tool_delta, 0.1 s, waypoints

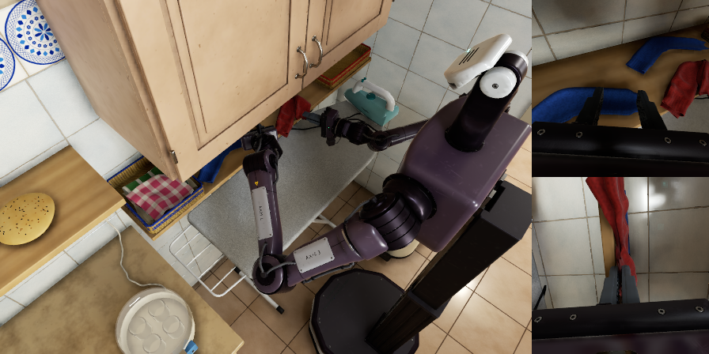R 136 1003 1001, -84 11 54, -9 -99 6, 3. L -60 911 849, -26 50 83, 96 0 29, 44. Base. Camera 2140, -1 81 58, 100 2 0

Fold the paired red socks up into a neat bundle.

R500503500499500500497 L500500500 B500500500
